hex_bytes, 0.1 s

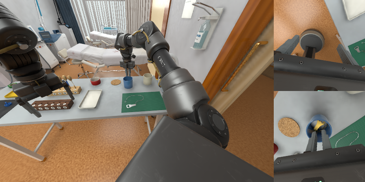R -74 388 689, 0 100 1, 92 0 -38, 15. L -334 284 256, 0 100 0, 64 0 76, 110. Camera 508, 0 64 77, 100 0 0

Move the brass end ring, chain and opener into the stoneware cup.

7F480F79080080080080F800800800800800800000
